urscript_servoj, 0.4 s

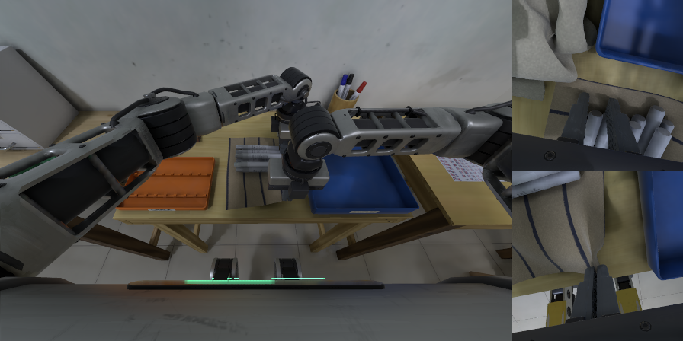R joints 73 34 -89 128 73 -91 94, 295 -79 55, 0 2 -100, 0 -100 -2, 2. L joints 72 -10 -82 50 -111 87 -32, 490 -88 17, 0 0 -100, -100 2 0, 21. Torso joints 331. Base. Head 0 56. Camera 111 0 441, 56 0 -83, 0 -100 0
servoj([1.2663, 0.5915, -1.5464, 2.2425, 1.2818, -1.5921, 1.6445]) # right
rq_move(250) # right
servoj([1.2585, -0.1801, -1.4307, 0.8641, -1.9322, 1.5119, -0.5591]) # left
rq_move(205) # left
set_torso([0.331])
set_base([0.000, 0.000, 0.0000])
set_head([-0.0012, 0.9798])

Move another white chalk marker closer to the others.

rq_move(247) # right
servoj([1.2550, -0.1341, -1.4310, 0.9227, -1.9304, 1.5185, -0.5475]) # left
set_base([0.000, 0.000, 0.0001])
set_head([-0.0033, 0.9777])
